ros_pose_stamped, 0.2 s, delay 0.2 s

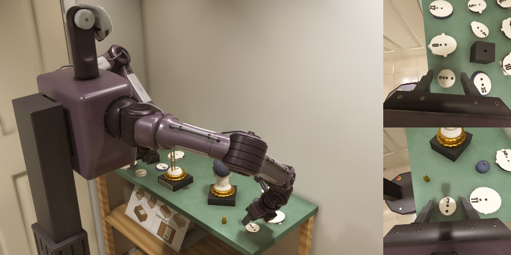R 437 -324 48, 10 57 -82, 99 -17 0, 61. L 385 272 48, 10 49 -87, 98 -21 0, 63. Base. Camera -513 -1117 948, 60 69 -41, 75 -66 -3
right_pose: {position: {x: 0.4365, y: -0.3237, z: 0.0481}, orientation: {x: -0.729, y: -0.614, z: -0.232, w: 0.194}}
right_gripper: {position: 0.0611}
left_pose: {position: {x: 0.3850, y: 0.2724, z: 0.0479}, orientation: {x: -0.750, y: -0.609, z: -0.199, w: 0.164}}
left_gripper: {position: 0.0631}
base: {forward: 0.0000, left: 0.0000, turn_left: 0.000}

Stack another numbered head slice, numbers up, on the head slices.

right_pose: {position: {x: 0.4364, y: -0.3237, z: 0.0481}, orientation: {x: -0.730, y: -0.613, z: -0.232, w: 0.193}}
left_pose: {position: {x: 0.3849, y: 0.2726, z: 0.0268}, orientation: {x: -0.750, y: -0.609, z: -0.199, w: 0.164}}
base: {forward: 0.0000, left: -0.0001, turn_left: 0.000}
